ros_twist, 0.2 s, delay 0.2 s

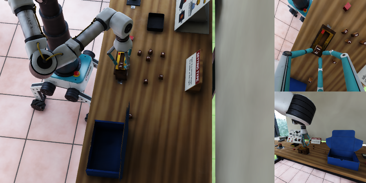R 468 -218 108, 2 -2 -100, 99 16 1, 33, tips 0 -38 200, 13 8 199, -13 8 200. Base. Camera 761 -1141 1568, -11 47 -87, 97 26 2

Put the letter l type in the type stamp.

twist: {linear: {x: 0.093, y: -0.196, z: -0.027}, angular: {x: -0.22, y: -0.05, z: 0.17}}
gripper: {position: 0.033}
thumb: {thumb_x: 0.000, thumb_y: 0.000, thumb_z: 0.000}
index: {index_x: 0.000, index_y: 0.000, index_z: 0.000}
middle: {middle_x: 0.000, middle_y: 0.000, middle_z: 0.000}
cmd_vel: {linear: {x: 0.000, y: 0.000}, angular: {z: 0.00}}
